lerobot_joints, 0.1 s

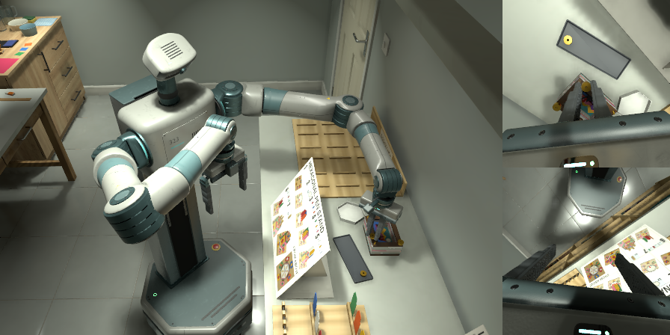R joints 113 22 -83 132 -64 87 -69, 359 -45 336, 0 0 -100, 0 100 0, 128. L joints 84 44 -91 82 86 -84 134, 689 330 104, 0 0 -100, -99 -10 0, 20. Torso joints 743. Base. Camera 1036 -586 1227, -54 52 -67, 71 71 -3
{"right_j1.pos": 112.5, "right_j2.pos": 22.1, "right_j3.pos": -82.8, "right_j4.pos": 132.3, "right_j5.pos": -64.2, "right_j6.pos": 87.3, "right_j7.pos": -69.1, "right_grip.pos": 100, "left_j1.pos": 83.7, "left_j2.pos": 43.6, "left_j3.pos": -90.7, "left_j4.pos": 81.7, "left_j5.pos": 86.1, "left_j6.pos": -84.1, "left_j7.pos": 134.4, "left_grip.pos": 16, "t1.pos": 743.0, "forward.pos": 0.0, "left.pos": 0.0, "turn_left.pos": 0.0}

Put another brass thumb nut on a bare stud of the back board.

{"right_j1.pos": 112.5, "right_j2.pos": 22.1, "right_j3.pos": -82.9, "right_j4.pos": 132.4, "right_j5.pos": -64.3, "right_j6.pos": 87.3, "right_j7.pos": -69.1, "right_grip.pos": 100, "left_j1.pos": 82.7, "left_j2.pos": 44.7, "left_j3.pos": -89.7, "left_j4.pos": 80.9, "left_j5.pos": 85.6, "left_j6.pos": -84.2, "left_j7.pos": 157.7, "left_grip.pos": 14, "t1.pos": 743.6, "forward.pos": 0.0, "left.pos": 0.0, "turn_left.pos": 0.0}
